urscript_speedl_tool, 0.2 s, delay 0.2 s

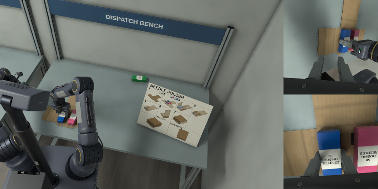R -407 1438 975, 0 100 0, 98 0 -20, 39. L -586 1323 1011, 62 78 -12, 76 -63 -15, 29. Base. Camera 1462, 6 77 63, 100 -8 0

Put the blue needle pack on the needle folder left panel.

speedl(in_tool([0.000, 0.000, 0.000, 0.00, 0.00, 0.00]), a=5) # right
rq_move(122) # right
speedl(in_tool([0.000, 0.000, 0.000, 0.00, 0.00, 0.00]), a=5) # left
rq_move(187) # left
set_base([0.000, 0.000, 0.00])
